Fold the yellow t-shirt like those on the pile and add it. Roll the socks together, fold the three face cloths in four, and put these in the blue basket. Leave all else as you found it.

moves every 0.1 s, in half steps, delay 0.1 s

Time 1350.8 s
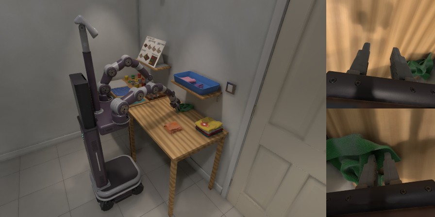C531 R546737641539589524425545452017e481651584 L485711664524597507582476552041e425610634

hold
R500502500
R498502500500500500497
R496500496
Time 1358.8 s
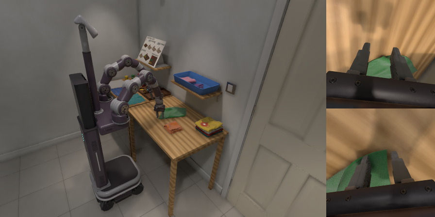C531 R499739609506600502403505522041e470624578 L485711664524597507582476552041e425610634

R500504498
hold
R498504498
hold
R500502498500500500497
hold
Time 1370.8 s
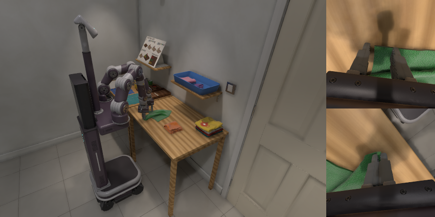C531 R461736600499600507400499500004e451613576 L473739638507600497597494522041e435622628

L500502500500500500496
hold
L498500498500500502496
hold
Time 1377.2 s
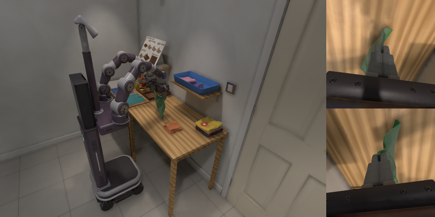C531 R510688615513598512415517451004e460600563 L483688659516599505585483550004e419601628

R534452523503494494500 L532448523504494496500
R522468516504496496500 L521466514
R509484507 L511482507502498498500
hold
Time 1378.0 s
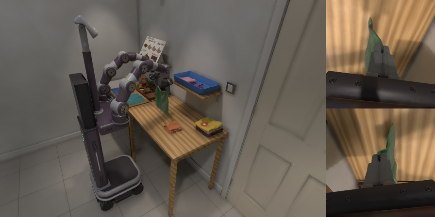C531 R517679620516598514418521447004e462602564 L490678664518598508583480552004e421601629

hold
hold
L498498498500498498500
hold
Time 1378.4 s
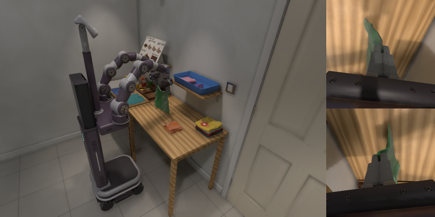C531 R517679620516598514417521447004e462602564 L490678664519598508583480553004e421601630

hold
hold
hold
hold
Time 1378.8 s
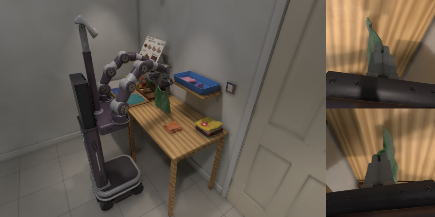C531 R517679620516598514417521447004e462602564 L490678664519598508582480553004e420601629

hold
hold
hold
hold
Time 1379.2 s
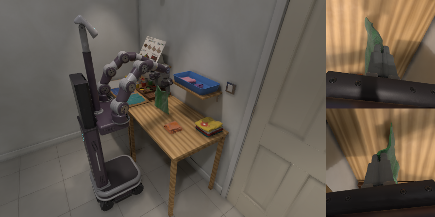C531 R517679620516598514417521447004e462602564 L490678664519598508582480553004e420601629

hold
hold
hold
hold
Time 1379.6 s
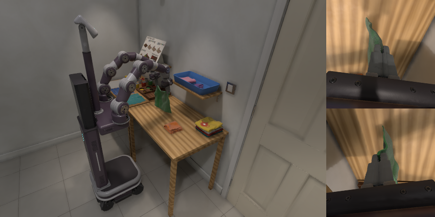C531 R517679620516598514417521447004e462602564 L490678664519598508582480553004e420601629

R496508496500500500500 L496508496500500500500
R493520495500500502500 L491520493
R487538489498500504500 L485534489498500502500
R482550484496500504500 L477546486498498504500
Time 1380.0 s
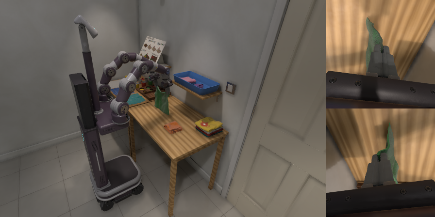C531 R516682619514598514417519448004e462602564 L489682664518598507583481553004e420602629

R476554480 L472550483498498504500
R470552479498498502500 L468548479498500502500
R466548477498498504500 L464548478496500502500
R463546476496500504500 L462548478
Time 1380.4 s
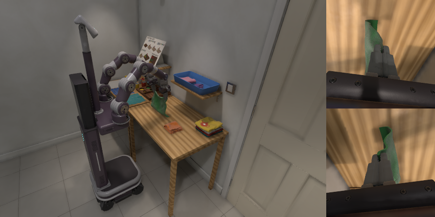C531 R511694615512599512417516447004e462603565 L483693660516599506583484553004e420602629

R463548476496500504500 L464548478498498504500
R463548476 L463546476498498504500
R463546476498498504500 L461548476496500504500
R463548474496500504500 L461548476496500504500
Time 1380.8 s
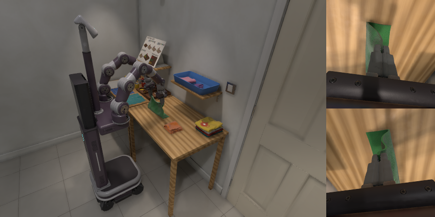C531 R503705610509599510416513447004e461604565 L475704655513599504583487554004e420603628

R463548476496500504500 L464546478496500504500
R463548476496498504500 L464546478496498504500
R461546476497498506500 L461546476497498506500
R461544476497500506500 L461544474
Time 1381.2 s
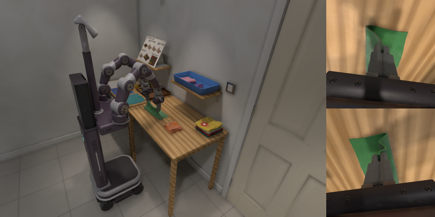C531 R495716605506600508416509446004e461606566 L467715650510600501584491554004e420605629

R461544474496500504500 L459542474498500504500
R459542472496500504500 L457540474496500504500
R457540472496500504500 L457540472497500506500
R455540470497500506500 L455538470497500506500
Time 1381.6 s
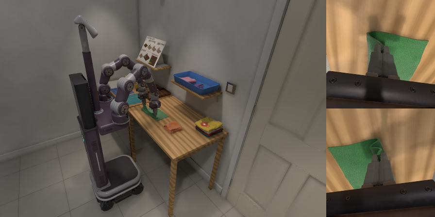C531 R487726599502600505416505447004e461609568 L459725645507600499584495554004e422608629

R455536470 L453536469496500504500
R453532469498500504500 L453532469496500504500
R450526467498500504500 L451526469
R451522469 L451520471
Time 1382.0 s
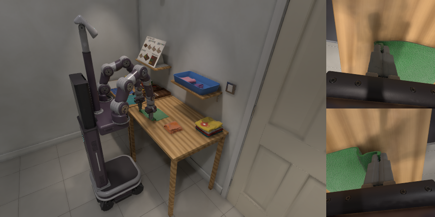C531 R477734593499600504415501447004e461612570 L449733638503600497584499554004e423611628

R461514476 L461514476
R476508482 L474508482
R489502491 L487502491
R496500496
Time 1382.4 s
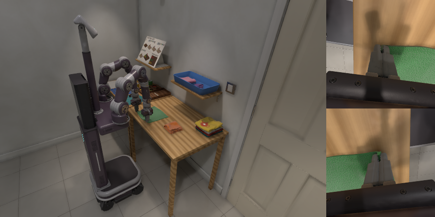C531 R470737588499600504415501447004e458613570 L442736633503600497584499554004e422612627

L498498498500500502500
hold
hold
R500486500 L500488500
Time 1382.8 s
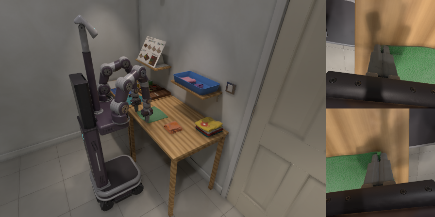C531 R470737588499600504415501447004e458613570 L441736633503600497584499554004e422612627

R502474502498498500500 L504474502498500502500
R509458507 L511458505
R519446512 L517446510498500502500
R530446517 L526446518
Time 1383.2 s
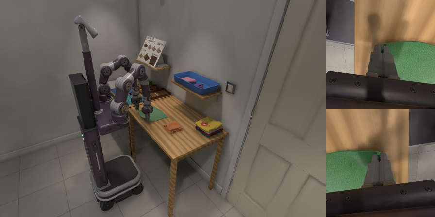C531 R471730590499600503416501446004e457609568 L443729634502600497584500554004e420608626

R539452524 L536452522
R545464530498500502500 L543464526
R549472531 L545472530
R552480533 L547480531
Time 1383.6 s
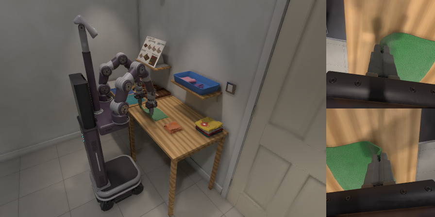C531 R480721595498600502416499446004e457604565 L451720640501600496584501554004e417604626

R556486533 L549486531
R556494535 L551496531
R556504535 L551506531
R554512533 L547514531
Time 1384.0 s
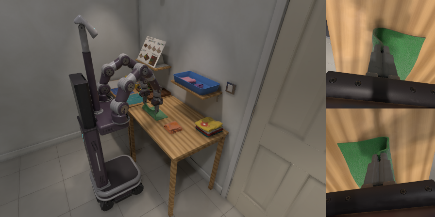C531 R493719603498600502416499446004e463608568 L463718647501600496584501554004e422606629

R552518533 L547518529
R547528529 L543528526
R543540528 L539540524
R534550521 L530550519
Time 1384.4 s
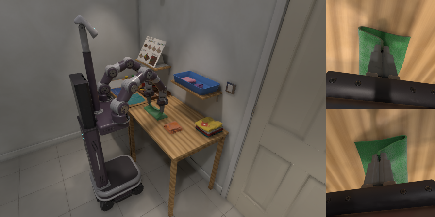C531 R504724610497600502416499446004e470617572 L473723654501600496584501554004e429614633

R523552514 L521554514
R513544509 L513544507
R504530504 L504530502
R500514500 L498514498
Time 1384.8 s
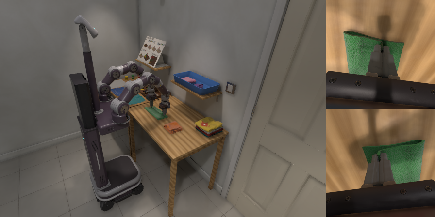C531 R509735613498600502416499446004e475627577 L477734657501600496584501554004e435624637

hold
hold
hold
R502500496 L500498498
R505500493500500500510 L502496498500500500510
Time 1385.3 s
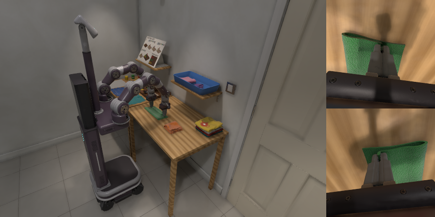C531 R509736613498600502416500446004e476629577 L477735657501600497584501554004e436625637

R506500495502500500507 L504496500502500500507
R506500499500500500508 L504498502500500500508
R508498503 L506498503
R509498507500500500511 L509498505500500500512
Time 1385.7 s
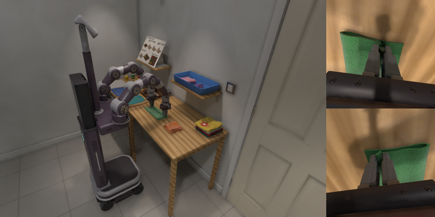C531 R511736613498600503416500446023e476629577 L478735657501600497584500554022e436626637

R509498507 L511498505
R508498503500500500510 L511498505500500500509
R509498505 L509498505
R509498505 L507498505
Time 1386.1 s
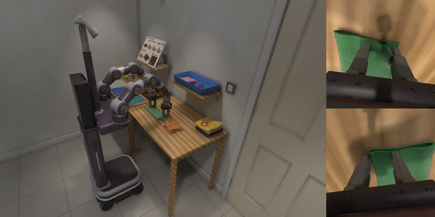C531 R513736614498600502416499446044e477631577 L480735658501600497584501554043e437627638

R506494503 L504494504
R504488504 L506488503
R504480504 L508480503
R506474503 L509474505
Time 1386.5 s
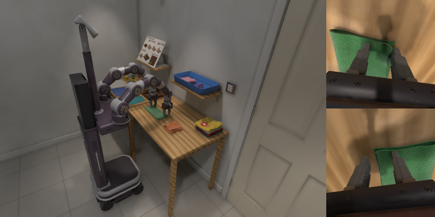C531 R515735616498600503416500446044e478632577 L482734659501600497584501554043e437628638

R506464503 L504464504
R504460502 L502460502
R500472500 L500474500
L500490500
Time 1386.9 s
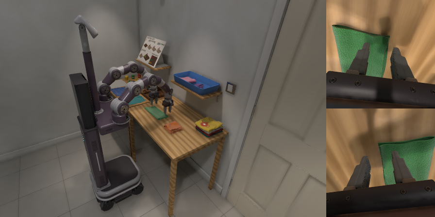C531 R516728616498600503416500446044e477629576 L483727660501600497584501554043e436624638

hold
L500498498
L498496498
R498496498500504500500 L496494500502496500500
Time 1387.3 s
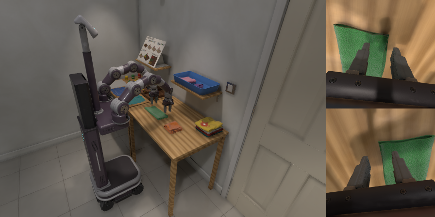C531 R516727617498600503416500446044e477628576 L484726660501600497584501554043e436624638

R496494496500510500500 L492494505502490500500
R491492495500520502500 L487490509500482500500
R489490495500528502503 L481484514500474500500
R491490495500530500500 L479482516502470500500
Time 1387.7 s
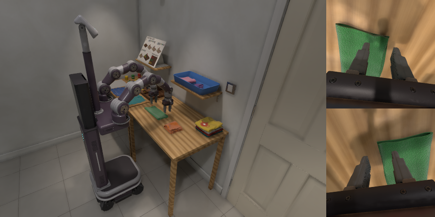C531 R516726616498600503412499453044e477627576 L482725662502600497580500560043e435622638

R489490495500530500500 L479484516502470502503
R489492495500530502500 L478484516500472502500
R491492495500530502500 L478484516500472502500
R489494495500530502500 L479486514502472502500
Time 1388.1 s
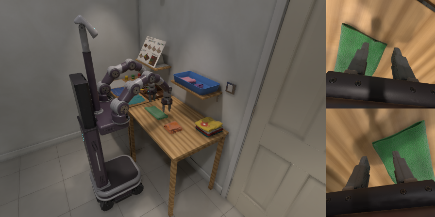C531 R514725615498600503403499475047e475624575 L478721665502600498565500576046e431619639

R489494495500530502503 L479486514502472502500
R489496493498530500500 L475486515500470502500
R489496493498530500500 L475486515500470500500
R489496495500530502500 L477486514502472500500
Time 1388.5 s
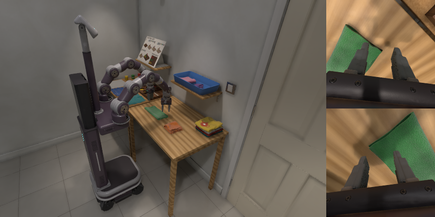C531 R512724614498600503400498498050e474623575 L473718669501600499546500589046e428616640

R491496495500530502500 L475486515502472502503
R491498495500530502500 L477486514500470502500
R489500495500530502503 L477488514500470500500
R489502495500530502500 L475488515500470498500
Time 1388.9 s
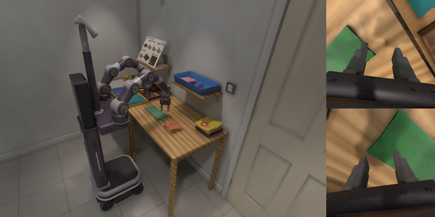C531 R510724614498600504402497521050e473621574 L468716672501600500525500597049e425614641

R489500495500530502500 L475488515500470498500
R489500493500530502500 L473488515502470498500
R489502493500530502500 L473488515502470498500
R489504493500530504500 L473488515500470500500
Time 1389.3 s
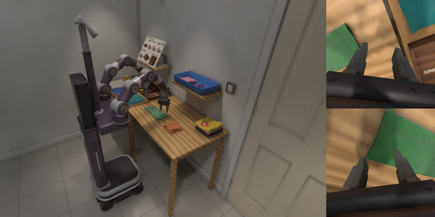C531 R508724613497600504410496543053e472620574 L463714676503600501502499600049e421611642

R489504495500530504503 L473488513500470500503
R489506495500530502500 L473490515500470498500
R489506495500530502500 L473490513500470498500
R489504495500530502500 L471490513500470498500
